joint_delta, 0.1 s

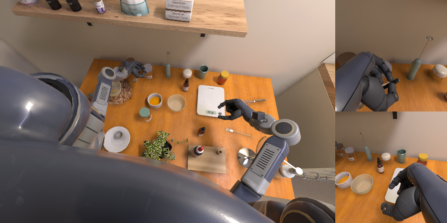R joints -5 -1 19 107 50 -83 -10, 408 -103 222, -15 64 -75, 97 24 1, 19, tips 15 23 124, 15 71 126, 6 43 74, -10 40 66, -21 39 59. L joints 86 23 -67 76 68 -46 -3, 527 343 148, 34 -62 -70, -89 -45 -4, 0, tips 18 -36 107, 20 -54 107, 6 -45 65, -10 -42 57, -21 -41 52. Torso joints 694. Base. Head 22 66. Camera 87 24 781, 38 15 -91, 38 -93 0

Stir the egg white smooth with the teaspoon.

R500500500499500501499501t500499500i500500500m500500499r500501499l501500500 L569482535489578457436500t501496498i500503498m500500499r500500500l500500500 B500500500 E500500
